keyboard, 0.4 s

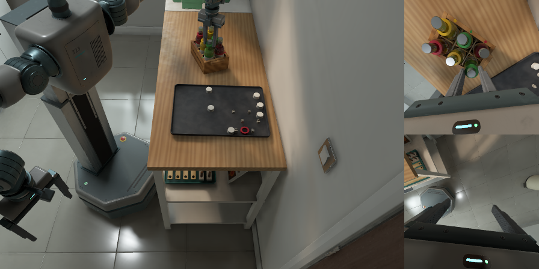R -403 790 288, 0 100 0, -45 0 -90, 128. L 74 908 1280, 0 100 0, 88 0 -47, 41. Base. Camera 1941, 3 80 59, 100 -4 0

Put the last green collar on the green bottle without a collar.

L> f13 x10
